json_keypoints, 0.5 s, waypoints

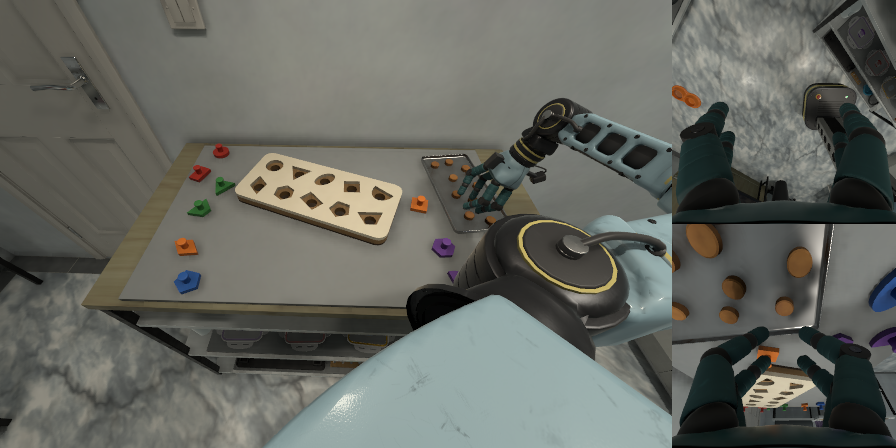R 212 -599 80, 27 27 -92, -71 70 0, 30, tips 19 -23 131, 19 23 131, -19 23 131, -19 -23 131. L 381 421 247, 0 0 -100, 0 -100 0, 112, tips 19 66 131, 19 -66 131, -19 -66 131, -19 66 131. Base. Head -43 51. Camera 107 -53 546, 46 -43 -78, -68 -73 0
{"right": {"points": [179.8, -631.1, 191.2, 229.8, -616.3, 80.3, 194.4, -581.2, 80.2], "thumb": [18.6, -23.0, 131.3], "index": [18.6, 23.0, 130.8], "middle": [-18.6, 23.1, 130.8], "ring": [-18.6, -23.4, 131.0]}, "left": {"points": [381.3, 420.7, 367.1, 381.1, 354.9, 247.1, 381.1, 486.6, 247.1], "thumb": [18.6, 66.1, 131.0], "index": [18.6, -66.0, 131.1], "middle": [-18.6, -66.0, 131.1], "ring": [-18.6, 66.1, 131.0]}, "base": [0.0, 0.0, 0.000], "head": [-0.753, 0.892]}

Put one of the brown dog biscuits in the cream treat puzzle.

{"right": {"points": [180.3, -630.7, 149.2, 230.2, -616.2, 38.2, 194.9, -581.1, 38.1], "thumb": [18.6, -22.4, 130.5], "index": [18.6, 23.8, 130.7], "middle": [-18.6, 23.8, 130.7], "ring": [-18.6, -23.8, 130.6]}, "left": {"points": [381.0, 420.9, 367.1, 380.9, 355.0, 247.1, 380.9, 486.7, 247.1]}, "base": [0.1, 0.2, 0.000]}
